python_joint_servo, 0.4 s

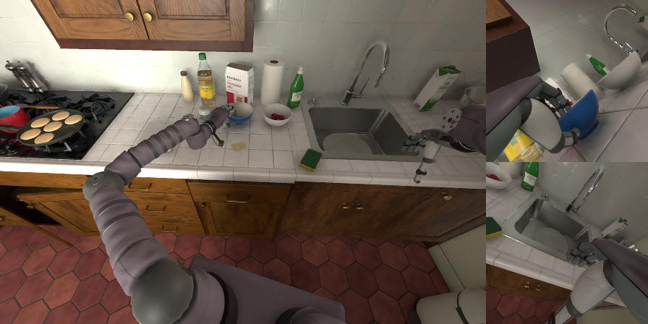R joints -26 5 -32 106 -19 32 1, 579 -364 188, 0 0 -100, 100 0 0, 114, tips 15 -24 137, 21 109 141, 4 109 141, -13 110 136, -28 111 118. L joints 66 73 83 90 9 -8 -107, 800 309 50, 78 -16 -61, -57 25 -79, 22, tips 15 -24 139, 21 -61 140, 4 -61 140, -12 -61 136, -27 -64 121. Torso joints 512. Camera 48 23 644, 63 19 -75, 29 -96 0
right.servo_j([-0.446, 0.086, -0.554, 1.848, -0.338, 0.555, 0.018])
right.gripper.move(0.114)
right.move_thumb(0.015, -0.024, 0.137)
right.move_index(0.021, 0.109, 0.141)
right.move_middle(0.004, 0.109, 0.141)
right.move_ring(-0.013, 0.110, 0.136)
right.move_little(-0.028, 0.111, 0.118)
left.servo_j([1.148, 1.280, 1.441, 1.578, 0.158, -0.132, -1.867])
left.gripper.move(0.022)
left.move_thumb(0.015, -0.024, 0.139)
left.move_index(0.021, -0.061, 0.140)
left.move_middle(0.004, -0.061, 0.140)
left.move_ring(-0.012, -0.061, 0.136)
left.move_little(-0.027, -0.064, 0.121)
torso.move(0.512)

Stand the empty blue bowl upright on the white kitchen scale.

left.servo_j([1.148, 1.285, 1.442, 1.578, 0.155, -0.132, -1.868])
left.gripper.move(0.013)
left.move_thumb(0.015, -0.029, 0.140)
left.move_index(0.021, -0.057, 0.140)
left.move_middle(0.004, -0.056, 0.140)
left.move_ring(-0.012, -0.056, 0.136)
left.move_little(-0.027, -0.059, 0.121)
